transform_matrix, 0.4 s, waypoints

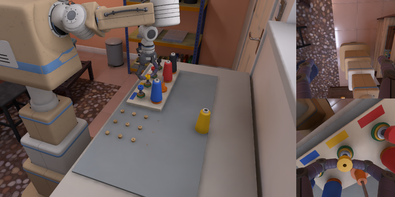R 253 -448 939, 0 0 -100, 81 -58 0, 21, tips 0 -21 130, 0 17 130. L 454 134 1057, 0 0 -100, 0 -100 0, 126, tips 0 75 146, 0 -74 147. Base. Camera -581 -748 1480, 75 27 -60, 34 -94 0
right matrix: 0.583 0.813 -0.001 0.253 0.813 -0.583 0.005 -0.448 0.003 -0.004 -1.000 0.939; gripper: 0.021; thumb: 0.000 -0.021 0.130; index: 0.000 0.017 0.130
left matrix: 1.000 -0.003 0.004 0.454 -0.003 -1.000 0.001 0.134 0.004 -0.001 -1.000 1.057; gripper: 0.126; thumb: 0.000 0.075 0.146; index: 0.000 -0.074 0.147
base: 0.000 0.000 0.000

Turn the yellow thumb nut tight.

right matrix: 0.030 1.000 -0.007 0.252 1.000 -0.030 0.004 -0.447 0.003 -0.007 -1.000 0.938; gripper: 0.038; thumb: 0.000 -0.027 0.130; index: 0.000 0.027 0.131
left matrix: 1.000 -0.004 0.004 0.454 -0.004 -1.000 0.001 0.133 0.004 -0.001 -1.000 1.057
